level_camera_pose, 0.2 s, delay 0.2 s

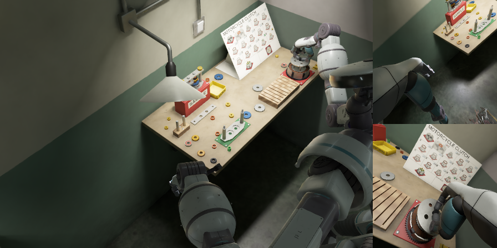R 564 1324 1694, 1 100 0, -72 1 69, 2, tips 24 41 133, 27 72 135, 9 55 79. L -59 1193 727, 15 97 -20, 57 -25 -78, 119, tips 22 14 152, 30 -130 154, 6 -130 154. Base. Camera 1428, -5 73 68, 100 6 0
R641831674501600500428501569002t500500500i500500500m500500500 L485798432515597480557475422119t500500500i500500500m500500500 B500500500

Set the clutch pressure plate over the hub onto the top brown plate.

R641835674497600501428497570000t501506498i501493497
